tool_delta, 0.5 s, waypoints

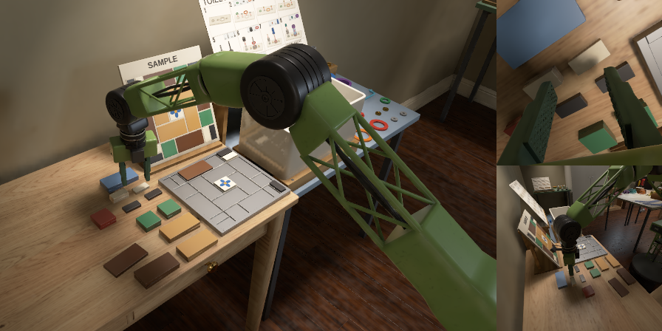R -221 844 989, 0 100 0, 90 0 43, 51. Base. Camera 890, 6 61 79, 100 -10 0

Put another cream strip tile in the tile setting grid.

R494452512501500463500 B500500500
